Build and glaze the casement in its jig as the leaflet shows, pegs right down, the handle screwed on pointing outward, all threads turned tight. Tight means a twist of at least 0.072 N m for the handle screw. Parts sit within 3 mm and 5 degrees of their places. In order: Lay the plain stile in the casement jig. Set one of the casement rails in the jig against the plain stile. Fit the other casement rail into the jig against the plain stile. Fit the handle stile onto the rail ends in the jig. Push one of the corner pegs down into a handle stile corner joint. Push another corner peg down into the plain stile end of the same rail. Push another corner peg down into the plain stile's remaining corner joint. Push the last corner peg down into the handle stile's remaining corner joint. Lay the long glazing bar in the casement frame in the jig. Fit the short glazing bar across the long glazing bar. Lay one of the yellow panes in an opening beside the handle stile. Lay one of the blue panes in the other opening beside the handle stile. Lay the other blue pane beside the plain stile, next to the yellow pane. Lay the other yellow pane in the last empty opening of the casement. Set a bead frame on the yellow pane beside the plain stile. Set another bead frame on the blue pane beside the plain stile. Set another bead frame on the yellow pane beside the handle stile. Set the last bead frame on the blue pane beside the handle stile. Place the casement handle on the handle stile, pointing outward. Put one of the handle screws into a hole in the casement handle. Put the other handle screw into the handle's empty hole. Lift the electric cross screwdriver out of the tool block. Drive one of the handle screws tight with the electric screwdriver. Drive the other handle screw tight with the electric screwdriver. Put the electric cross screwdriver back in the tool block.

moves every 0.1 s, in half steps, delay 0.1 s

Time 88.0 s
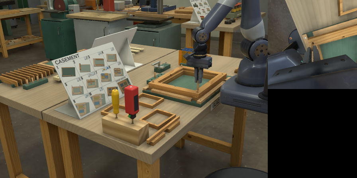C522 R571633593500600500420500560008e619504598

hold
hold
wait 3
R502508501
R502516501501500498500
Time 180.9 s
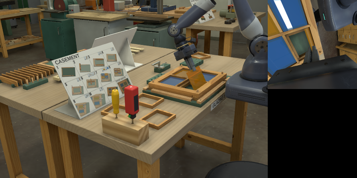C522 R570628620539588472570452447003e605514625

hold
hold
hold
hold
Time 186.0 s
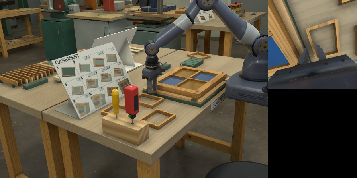C522 R516650611501600500440501420031e580535613

R501534502
R502534499
R502524499
hold
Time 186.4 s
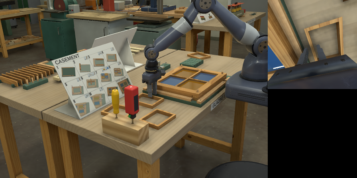C522 R516656611501600500440501420031e577539613

R502502501
R502498501501500502469
hold
hold
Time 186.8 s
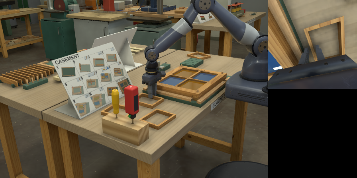C522 R516657611500600500440500420021e577539613

hold
hold
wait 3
R506476500500504500500
R515448502500508500500
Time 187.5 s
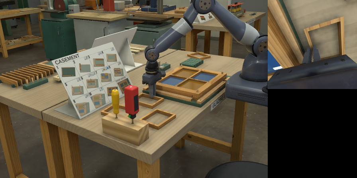C522 R516657611500600500440500420009e577539613

R530420502498518501500
R543406504498530501500
R557410504499540498500
R572426504499548498500
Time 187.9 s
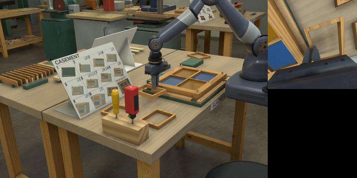C522 R521642611499600500429499429009e586528614

R587456504499558498500
R595480505500566500500
R600494506502570499500
R602496507499570498500
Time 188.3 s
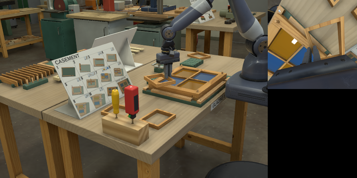C522 R538632612500600500406500465009e602516614

R602498507499572498500
R600502506500572500500
R593512506500566500500
R587522506499560498500
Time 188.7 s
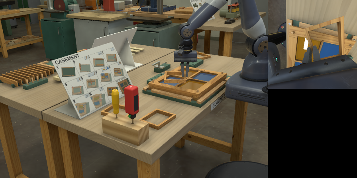C522 R560632613500600500402500519009e616508615

R572530504499550498500
R553530503500536500500
R534524502500524500500
R521516502500516500500
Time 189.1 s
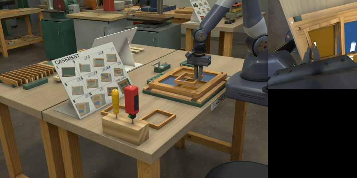C522 R576637613500600500416500554009e621507615

R511508503
hold
R502500501
hold
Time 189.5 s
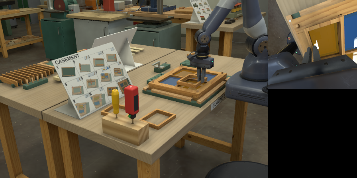C522 R579640614501600500420500560009e620507615

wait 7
R500502500498502501500
R499506498496502499500
R501506498496500499500
R502506499496500499500
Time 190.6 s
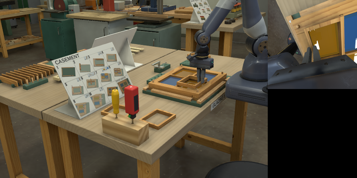C522 R579641613501600498420502561009e619507615

R501504504
R500502506
R500500506
R502500506
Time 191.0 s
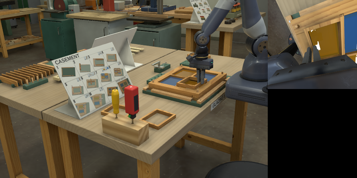C522 R579642614501600496420503561009e617508616

R501504504502500501500
R501508502505500503500
R500510500505500503500
R500508500504500501500
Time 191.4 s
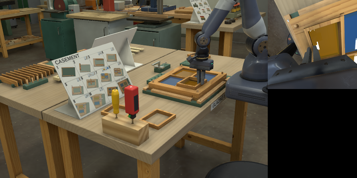C522 R579643614500600499420501560009e617508616

hold
hold
hold
R500504500
R500510500
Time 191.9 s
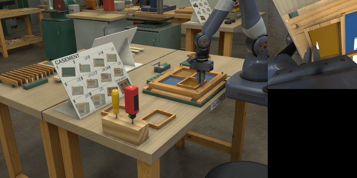C522 R579644614501600500420500560009e615509615

hold
R502502501
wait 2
R501500502500500500510
R501498502500500500509
